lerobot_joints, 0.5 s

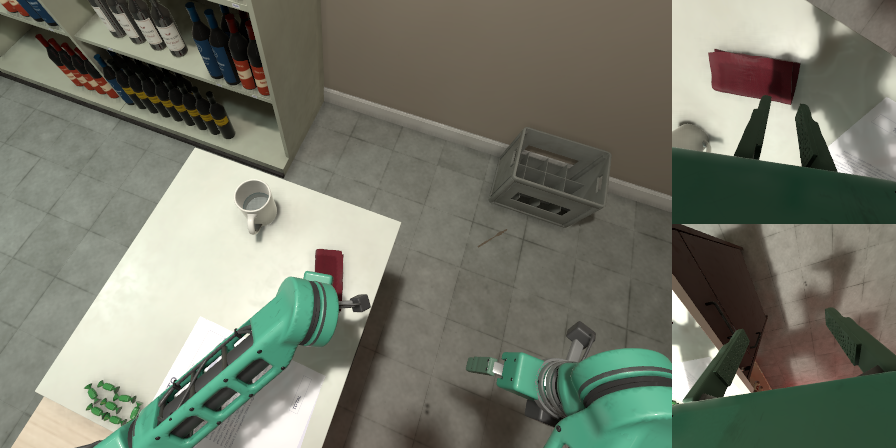R joints 3 -43 57 104 109 161 106, 316 -253 967, 0 0 -100, 0 -100 0, 104. L joints -29 -44 51 96 134 117 91, 323 86 874, 18 4 -98, -96 -20 -18, 33. Torso joints 354. Base. Head 22 69. Camera 252 21 1551, 34 14 -93, 38 -93 0
{"right_j1.pos": 3.1, "right_j2.pos": -43.0, "right_j3.pos": 56.8, "right_j4.pos": 103.5, "right_j5.pos": 108.6, "right_j6.pos": 160.9, "right_j7.pos": 105.5, "right_grip.pos": 100, "left_j1.pos": -29.5, "left_j2.pos": -43.6, "left_j3.pos": 51.0, "left_j4.pos": 95.6, "left_j5.pos": 134.1, "left_j6.pos": 116.7, "left_j7.pos": 90.9, "left_grip.pos": 31, "t1.pos": 354.2, "forward.pos": 0.0, "left.pos": 0.0, "turn_left.pos": 0.0, "pan.pos": 22.0, "tilt.pos": 68.8}

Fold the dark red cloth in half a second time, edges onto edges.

{"right_j1.pos": 3.1, "right_j2.pos": -43.0, "right_j3.pos": 56.8, "right_j4.pos": 103.6, "right_j5.pos": 108.6, "right_j6.pos": 160.9, "right_j7.pos": 105.5, "right_grip.pos": 100, "left_j1.pos": -32.3, "left_j2.pos": -38.1, "left_j3.pos": 45.3, "left_j4.pos": 90.6, "left_j5.pos": 135.7, "left_j6.pos": 111.2, "left_j7.pos": 104.5, "left_grip.pos": 31, "t1.pos": 354.2, "forward.pos": 0.0, "left.pos": 0.2, "turn_left.pos": 0.0, "pan.pos": 22.0, "tilt.pos": 68.8}
